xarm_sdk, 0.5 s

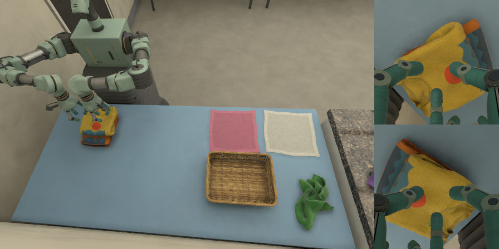R 440 -89 954, 6 0 -100, -100 -4 -6, 40, tips 0 -28 147, 24 14 147, -24 14 147. L 440 39 955, 6 0 -100, 100 5 6, 41, tips 0 28 147, 25 -14 147, -25 -15 147. Base. Camera 969 612 1835, -49 -10 -87, -8 99 -7
right.set_servo_cartesian([440.0, -89.1, 953.5, -176.7, -0.2, -87.6])
right.set_gripper_position(237)
right.move_thumb(0.0, -28.1, 146.7)
right.move_index(23.9, 13.8, 146.7)
right.move_middle(-23.9, 13.9, 146.7)
left.set_servo_cartesian([439.6, 39.5, 955.4, 176.7, 0.3, 92.6])
left.set_gripper_position(245)
left.move_thumb(0.0, 28.0, 146.6)
left.move_index(24.6, -14.3, 146.6)
left.move_middle(-25.0, -14.6, 147.1)
base.move(0.0, 0.0, 0.0)

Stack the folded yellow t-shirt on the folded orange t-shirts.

right.set_servo_cartesian([461.2, -88.4, 954.2, -177.0, -0.2, -87.6])
right.set_gripper_position(240)
right.move_thumb(0.0, -28.5, 147.0)
right.move_index(24.1, 14.2, 147.0)
right.move_middle(-24.7, 14.1, 147.2)
left.set_servo_cartesian([460.5, 39.2, 955.1, 176.9, 0.4, 92.6])
left.set_gripper_position(246)
left.move_thumb(0.0, 27.8, 146.6)
left.move_index(25.1, -14.4, 146.3)
left.move_middle(-25.3, -14.4, 147.2)
base.move(0.0, 0.2, 0.0)
